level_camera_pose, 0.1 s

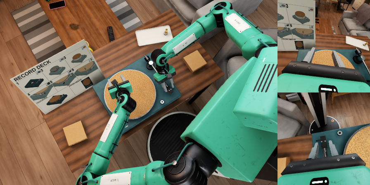R 175 1127 377, 32 81 -50, -84 0 -54, 35. L -118 1047 395, -32 55 78, 92 0 38, 60. Base. Camera 1247, 0 96 29, 100 0 0
R544782344532581450416500446035 L470762349468555578592500538060 B500500500

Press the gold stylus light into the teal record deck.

R542778347531581450415500447035 L470762349468555577592500538060
